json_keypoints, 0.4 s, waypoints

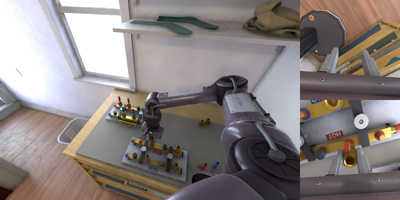R 426 -277 116, 0 0 -100, 88 47 0, 24. L 308 197 184, 0 0 -100, 100 -4 0, 46. Base. Camera 125 -48 763, 61 -43 -67, -57 -82 0
{"right": {"points": [426.0, -276.5, 236.1, 406.9, -286.9, 116.1, 445.6, -266.5, 116.1]}, "left": {"points": [307.7, 197.1, 303.7, 340.4, 195.4, 183.7, 274.9, 197.9, 183.7]}, "base": [0.0, 0.0, 0.000]}

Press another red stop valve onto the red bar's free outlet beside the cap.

{"right": {"points": [425.8, -277.4, 221.3, 416.9, -282.4, 101.3, 434.9, -272.7, 101.3]}, "left": {"points": [307.6, 197.0, 303.7, 340.4, 195.3, 183.7, 274.9, 197.8, 183.7]}, "base": [0.1, 0.1, 0.000]}
